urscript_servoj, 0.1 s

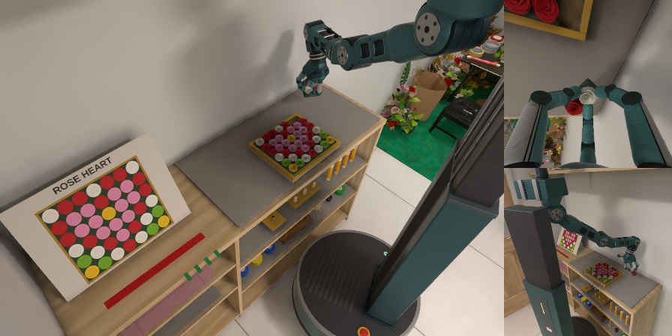R joints 44 46 38 -5 -107 -7, 445 -373 877, 19 -20 -96, 77 -58 28, 25, tips 0 -21 152, 18 11 152, -18 10 152. Torso joints 760. Base. Camera 129 765 1731, 29 -58 -76, -89 -45 0
servoj([0.7757, 0.7991, 0.6619, -0.0892, -1.8716, -0.1177])
rq_move(211)
set_thumb([0.000, -0.021, 0.152])
set_index([0.018, 0.011, 0.152])
set_middle([-0.018, 0.010, 0.152])
set_torso([0.760])
set_base([0.000, 0.000, 0.0000])

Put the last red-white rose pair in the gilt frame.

servoj([0.8005, 0.7891, 0.6810, 0.0852, -1.8762, 0.1111])
rq_move(237)
set_thumb([0.000, -0.006, 0.144])
set_index([-0.002, -0.002, 0.140])
set_middle([0.001, -0.002, 0.141])
set_base([0.000, 0.000, -0.0001])
